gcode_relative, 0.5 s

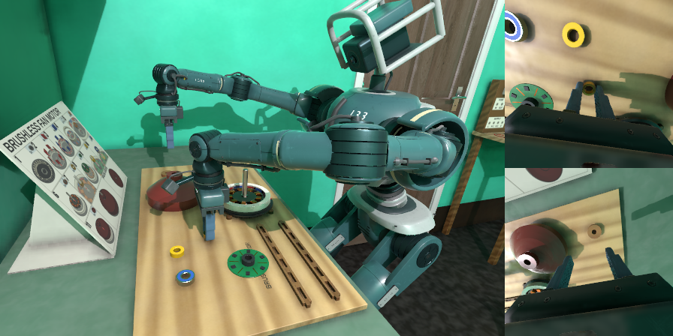R 569 -273 139, 0 1 -100, -2 -100 -1, 60. L 511 99 32, 0 1 -100, 0 -100 -1, 23. Base. Camera 611 671 431, -31 -87 -38, -95 31 5

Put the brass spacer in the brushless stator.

T2 G91 G1 X-30.7 Y-32.0 Z73.8 A0.0 B0.0 C0.0 S0.5
